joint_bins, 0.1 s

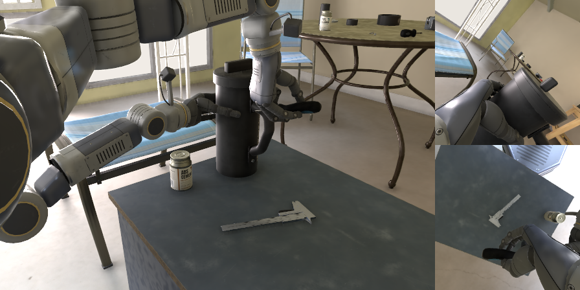R joints -40 96 89 34 81 82 24, 684 -43 228, 75 -26 -61, -58 18 -79, 15, tips 11 29 124, 29 55 124, 8 62 126, -10 43 56, -22 42 51. L joints -16 23 17 82 -12 -20 90, 697 159 179, 81 -56 -13, -57 -82 1, 96, tips 14 13 123, 21 -107 123, 4 -107 125, -13 -106 122, -28 -99 105. Torso joints 226. Camera 95 -446 467, 61 67 -42, 74 -68 0

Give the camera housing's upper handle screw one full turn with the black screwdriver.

115 124 126 149 131 111 122 1 129 128 128 129 130 129 128 127 127 128 128 128 128 128 128 128 128 128 128 128 128 128 241 128 128 128 128 128 128 128 128 128 128 128 128 128 128 128 128
